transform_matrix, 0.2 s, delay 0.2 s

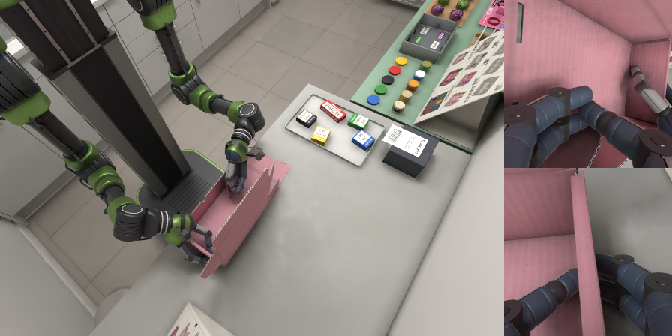R 572 -183 23, 73 0 -68, 6 -100 5, 3, tips 0 -11 143, 12 9 147, -12 9 145. L 508 13 57, 38 -70 -61, 6 -64 77, 0, tips 0 0 142, 12 -5 146, -12 -5 146. Base. Camera 850 -193 844, -38 33 -87, 76 64 -9
right matrix: 0.682 0.056 0.729 0.572 0.078 -0.997 0.004 -0.183 0.727 0.054 -0.684 0.023; gripper: 0.003; thumb: 0.000 -0.011 0.143; index: 0.012 0.009 0.147; middle: -0.012 0.009 0.145
left matrix: 0.924 0.056 0.379 0.508 0.326 -0.637 -0.699 0.013 0.202 0.769 -0.606 0.057; gripper: 0.000; thumb: 0.000 0.000 0.142; index: 0.012 -0.005 0.146; middle: -0.012 -0.005 0.146
base: 0.000 0.000 0.000

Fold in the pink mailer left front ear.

right matrix: 0.661 0.059 0.748 0.573 0.078 -0.997 0.010 -0.182 0.746 0.051 -0.664 0.015; gripper: 0.000; thumb: 0.000 0.016 0.128; index: 0.012 -0.017 0.133; middle: -0.012 -0.012 0.134
left matrix: 0.924 0.057 0.379 0.501 0.327 -0.635 -0.701 0.004 0.201 0.771 -0.604 0.056; thumb: 0.000 0.003 0.143; index: 0.012 -0.005 0.145; middle: -0.012 -0.005 0.145
